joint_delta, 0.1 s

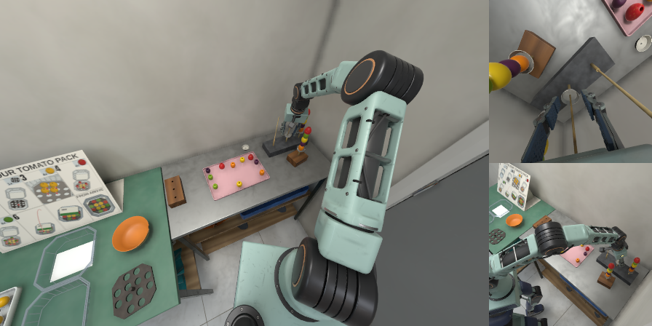R joints 14 51 22 78 -27 40 17, 696 0 115, 26 0 -97, 0 100 0, 52. Torso joints 407. Camera -6 145 716, 60 8 -79, 14 -99 0

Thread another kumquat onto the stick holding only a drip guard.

R501497501500502503499500
